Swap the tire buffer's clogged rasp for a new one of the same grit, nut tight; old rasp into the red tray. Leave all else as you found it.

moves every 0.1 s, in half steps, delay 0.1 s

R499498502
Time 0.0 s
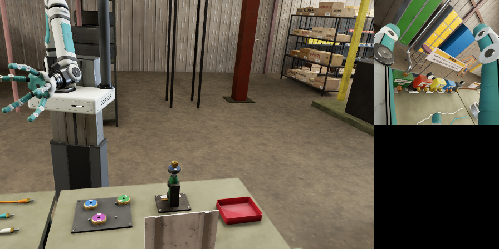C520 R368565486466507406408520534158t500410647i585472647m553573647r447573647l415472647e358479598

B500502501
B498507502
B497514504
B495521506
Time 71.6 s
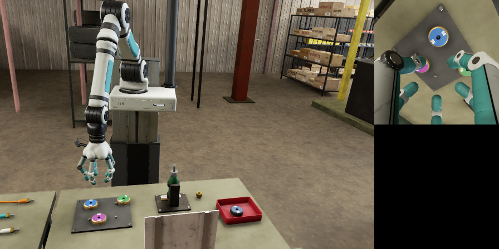C520 R420657510499600496598501518063t500461647i538488646m523532646r477532646l463488646e427508562

R464562514506508500500
R475544511
R485530508500504500500
R493514504
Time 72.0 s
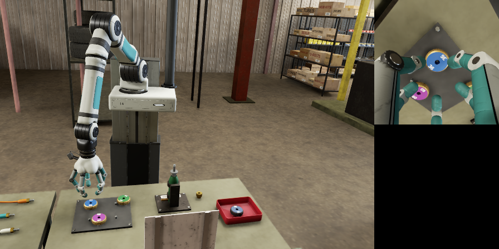C520 R413669512500600500599500513063t500461647i538488646m523532646r477532646l463488646e422516556

R497504503
hold
hold
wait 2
R501498501
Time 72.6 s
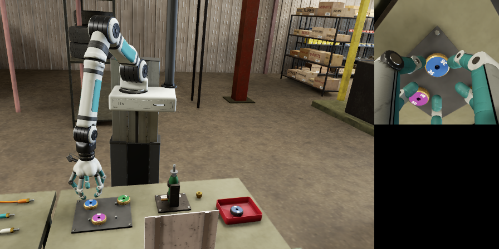C520 R412671513500600500599500512063t500461647i538488646m523532646r477532646l463488646e422516556

hold
hold
hold
R501512501t500497500i502499500m501502500r498502500l497499500
R504526502500498500500
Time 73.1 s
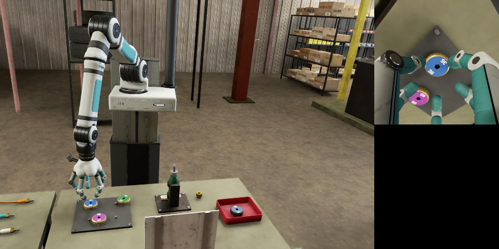C520 R412671513500600500599500512063t500461647i538488646m523532646r477532646l463488646e422517555

R504538502t500498500i502499500l498499500
R503542500499498501500
R501542501
R500538503
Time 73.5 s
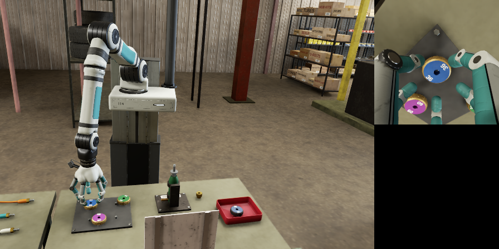C520 R413680512499600500599501513067t500458647i540487647m524534646r475534646l460487647e422524551

R500530503
R500518503
R499508501
hold
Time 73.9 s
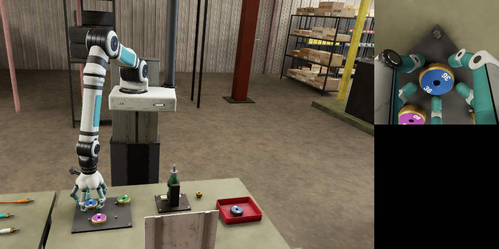C520 R413686513499600500599501513067t500458647i540487647m524534646r475534646l460487647e421528549

hold
hold
Rt500504500i497501500m499498500r502498500l503501500
Rt500505500i495502500m498497500r503497500l505502500
Rt500505500m498497500
